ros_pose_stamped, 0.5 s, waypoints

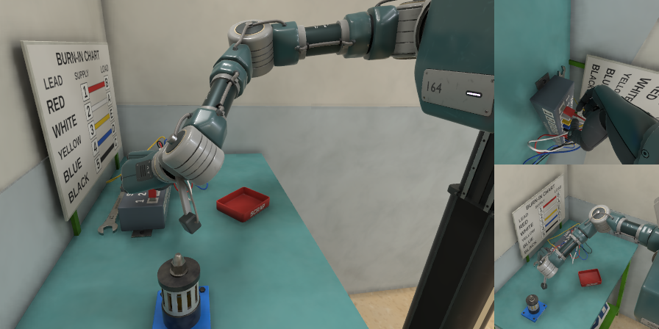R 614 -152 914, -6 -85 -52, 99 -1 -10, 7, tips 18 31 107, 18 63 108, 6 44 73, -10 40 65, -21 40 57. Base. Camera 520 414 1194, -18 -90 -39, -98 18 4
pose: {position: {x: 0.6142, y: -0.1517, z: 0.9137}, orientation: {x: 0.602, y: 0.630, z: -0.379, w: 0.312}}
gripper: {position: 0.0071}
thumb: {thumb_x: 0.0178, thumb_y: 0.0312, thumb_z: 0.1068}
index: {index_x: 0.0182, index_y: 0.0629, index_z: 0.1078}
middle: {middle_x: 0.0064, middle_y: 0.0438, middle_z: 0.0734}
ring: {ring_x: -0.0097, ring_y: 0.0403, ring_z: 0.0650}
little: {little_x: -0.0215, little_y: 0.0395, little_z: 0.0574}
base: {forward: 0.0000, left: 0.0000, turn_left: 0.000}

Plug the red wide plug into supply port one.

pose: {position: {x: 0.6141, y: -0.1516, z: 0.9136}, orientation: {x: 0.602, y: 0.630, z: -0.379, w: 0.312}}
gripper: {position: 0.0004}
thumb: {thumb_x: 0.0178, thumb_y: 0.0361, thumb_z: 0.1068}
index: {index_x: 0.0193, index_y: 0.0530, index_z: 0.1081}
middle: {middle_x: 0.0064, middle_y: 0.0437, middle_z: 0.0742}
ring: {ring_x: -0.0098, ring_y: 0.0402, ring_z: 0.0658}
little: {little_x: -0.0209, little_y: 0.0396, little_z: 0.0587}
base: {forward: 0.0000, left: 0.0002, turn_left: 0.000}
